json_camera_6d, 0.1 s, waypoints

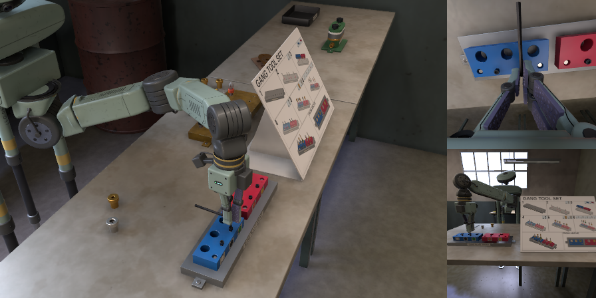R 13 148 981, 1 83 56, 52 -48 71, 4. Base. Camera 767, -1 -83 -56
{"arm": {"position": [0.013, 0.148, 0.981], "rotation": [-0.857, -0.278, 0.434, 0.515, -0.485, 0.707], "gripper": 0.004}, "base": [0.000, 0.000, 0.000]}

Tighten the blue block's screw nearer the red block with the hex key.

{"arm": {"position": [0.013, 0.142, 0.976], "rotation": [-0.906, -0.226, 0.359, 0.424, -0.511, 0.748], "gripper": 0.000}, "base": [0.000, 0.000, 0.001]}
